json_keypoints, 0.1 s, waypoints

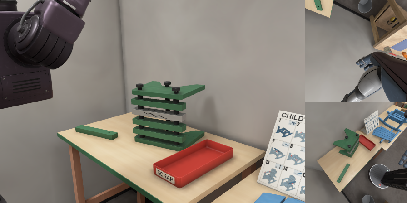R 315 252 1455, 26 95 15, -50 27 -83, 81, tips 13 -10 103, 18 89 104, 3 90 105, -11 90 102, -24 88 86. Base. Camera -193 -736 1290, 69 67 -26, 69 -73 -4
{"arm": {"points": [283.0, 138.1, 1436.9, 339.6, 238.8, 1496.7, 289.6, 265.9, 1413.7], "thumb": [12.6, -10.4, 103.3], "index": [17.7, 89.0, 104.3], "middle": [3.3, 89.7, 105.3], "ring": [-10.6, 90.0, 102.2], "little": [-23.7, 87.9, 85.7]}, "base": [0.0, 0.0, 0.000]}

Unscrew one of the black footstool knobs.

{"arm": {"points": [319.2, 140.5, 1446.1, 441.7, 176.3, 1420.6, 377.8, 254.0, 1421.1], "thumb": [12.5, -10.3, 103.3], "ring": [-10.6, 89.9, 102.2]}}
